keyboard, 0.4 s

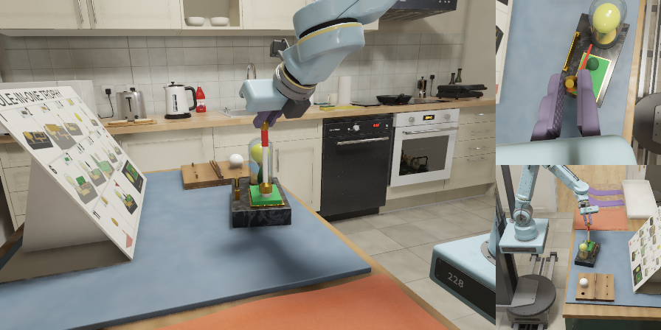R 34 75 568, -39 68 62, 86 2 51, 15. Base. Camera 279, -1 27 96, 100 4 0

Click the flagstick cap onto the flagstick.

> r8 x15
